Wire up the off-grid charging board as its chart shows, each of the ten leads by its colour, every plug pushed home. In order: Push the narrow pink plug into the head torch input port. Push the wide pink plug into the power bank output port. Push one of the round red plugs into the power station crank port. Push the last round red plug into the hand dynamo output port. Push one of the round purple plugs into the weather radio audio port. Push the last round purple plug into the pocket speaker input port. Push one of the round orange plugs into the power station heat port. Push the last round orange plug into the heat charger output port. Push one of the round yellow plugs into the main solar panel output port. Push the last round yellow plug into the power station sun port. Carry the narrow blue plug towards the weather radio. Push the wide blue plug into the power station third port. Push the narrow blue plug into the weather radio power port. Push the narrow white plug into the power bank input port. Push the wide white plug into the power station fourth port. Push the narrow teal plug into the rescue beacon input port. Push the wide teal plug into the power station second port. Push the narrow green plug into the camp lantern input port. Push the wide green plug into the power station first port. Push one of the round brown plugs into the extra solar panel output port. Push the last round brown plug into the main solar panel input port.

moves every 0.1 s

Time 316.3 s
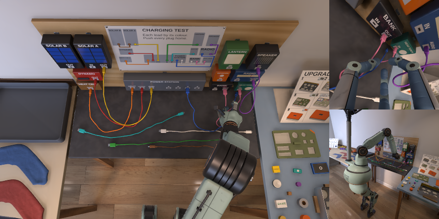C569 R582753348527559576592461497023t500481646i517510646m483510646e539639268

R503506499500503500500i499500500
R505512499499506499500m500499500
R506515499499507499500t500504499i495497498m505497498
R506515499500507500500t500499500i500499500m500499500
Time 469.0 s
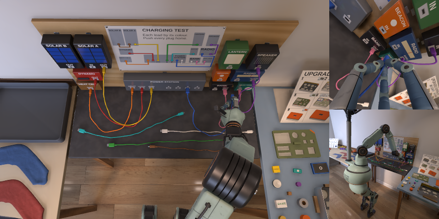C569 R578734350517545588590457504004t500491646i510505647m492505646e538631261

R520501526502487499500
R515502523501491499500
R510502520501495499500t500507497i489494494m509495495
R506502517t500506497i490495495m507496496
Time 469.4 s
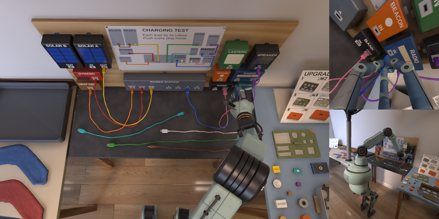C569 R585735360505543590588456516004t500491646i510505647m492505646e545639264

R503501511
R501500505
hold
R500500501
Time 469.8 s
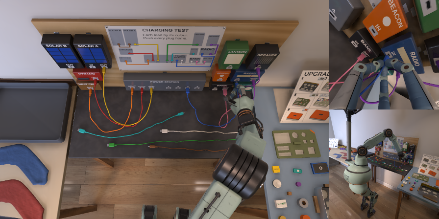C569 R585735363505543590588455516004t500491646i510506647m491505646e546641265

hold
hold
hold
R501501503502500501500
R502502506503501502500
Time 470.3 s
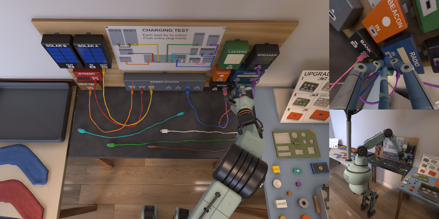C569 R585735364504542591588456516004t500491646i510506647m491505646e546642266

R503502506
R502502503
R502503502
R502502503
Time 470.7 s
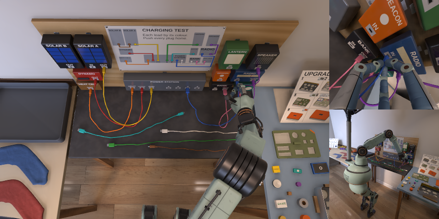C569 R586736365505540591589457514004t500491646i509505647m491505646e547644267

R501501503
R500500504t500507496i489494493m510495494
Rt500508496i488493493m511494494
Rt500509496i488493493
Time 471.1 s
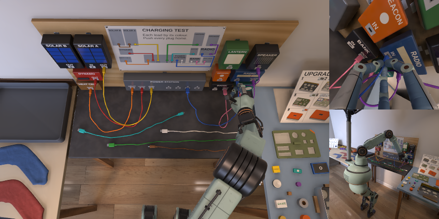C569 R587737366505540591589457514004t500490646i509505647m491504646e547644267

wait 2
R500500504t500512494i484491490m515492491
R500500505t500513493i483490489m516491490
R500500506m517491489
R500500506
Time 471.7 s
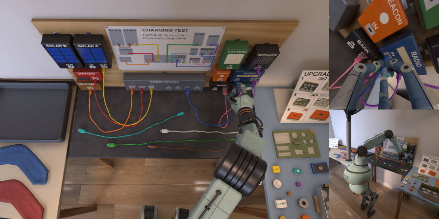C569 R587737366505540591589457515003t500491646i509505647m491504646e547645267

R500500506
R500500507
hold
hold
R499500507
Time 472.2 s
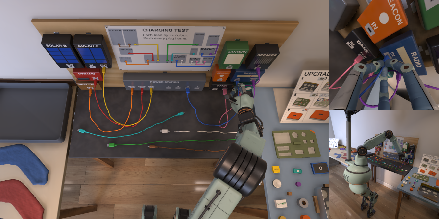C569 R587737367505540591589457515003t500491646i508505647m491504646e547645267

R499500508
R500500509
R500501508
R500500508
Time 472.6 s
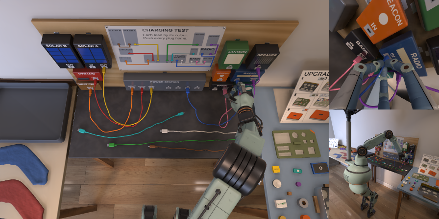C569 R587737367505540591589457514003t500491646i508505647m491504646e547645268

R500500509
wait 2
R500501507t500511494i485492490m514493491
R500501505t500502497i495497495m505498496
R500501504t500492500i505503499m495504500
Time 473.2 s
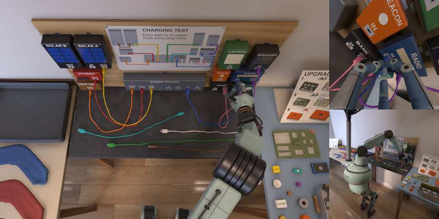C569 R587737367505540591589457515004t500491646i509505646m491504646e546645268

R500500503t500489501i509505501m491506501
Rt500488502i510506502m491507502
R500500500i507504501m492506501
Rt500498500i503502500m497502500
